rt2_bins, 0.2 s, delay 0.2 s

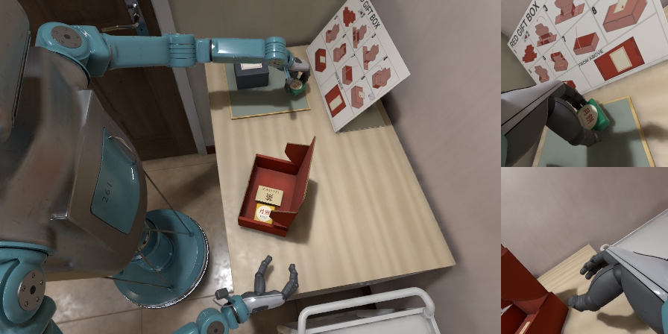R 505 -191 893, 44 87 -25, 89 -45 0, 48, tips 15 15 125, 22 78 126, 4 79 126. L 650 434 880, 0 0 -100, -86 -51 0, 53, tips 15 -11 124, 21 -79 126, 4 -79 125. Base. Camera 413 -300 1704, 5 45 -89, 100 -9 1

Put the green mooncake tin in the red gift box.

0 128 128 128 128 128 128 127 128 128 128 128 128 128 128 128 128 111 101 138 128 129 109 154 128 128 128 128 128 128 128 128 128 128 128 128
